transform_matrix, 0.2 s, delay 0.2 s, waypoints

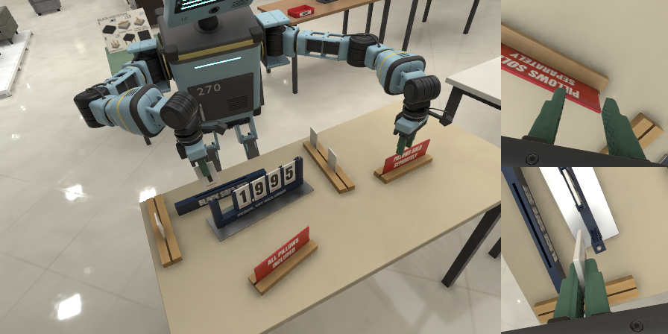R 548 -141 243, -1 9 -100, 100 5 -1, 4. L 583 498 144, 0 0 -100, 42 -91 0, 40. Base. Camera 1207 -120 811, -73 12 -67, 27 96 -12
right matrix: -0.044 0.999 -0.013 0.548 0.995 0.045 0.089 -0.141 0.089 -0.009 -0.996 0.243; gripper: 0.004
left matrix: 0.909 0.418 -0.003 0.583 0.418 -0.909 -0.001 0.498 -0.003 -0.001 -1.000 0.144; gripper: 0.040
base: 0.000 0.000 0.000

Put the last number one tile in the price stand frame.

right matrix: -0.242 0.970 -0.028 0.559 0.964 0.244 0.104 -0.112 0.107 -0.002 -0.994 0.216; gripper: 0.000
left matrix: 0.910 0.415 -0.002 0.583 0.415 -0.910 0.005 0.497 0.001 -0.005 -1.000 0.144
